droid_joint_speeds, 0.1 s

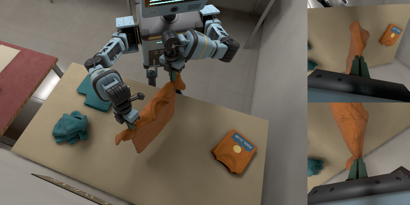R joints 122 33 -75 61 -94 103 -104, 615 -291 461, 26 6 -96, 71 66 23, 3. L joints 124 -1 -68 87 93 -115 40, 403 -53 460, 26 5 -97, 72 66 22, 3. Torso joints 483. Base. Camera 912 -218 1239, -45 5 -89, 17 98 -3

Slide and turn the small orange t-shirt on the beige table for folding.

[0.00, 0.01, 0.00, 0.00, 0.00, 0.00, -0.01, 0.99, 0.00, -0.01, 0.00, -0.01, 0.00, 0.00, 0.00, 0.98, 0.000, -0.056, -0.118, 0.01]
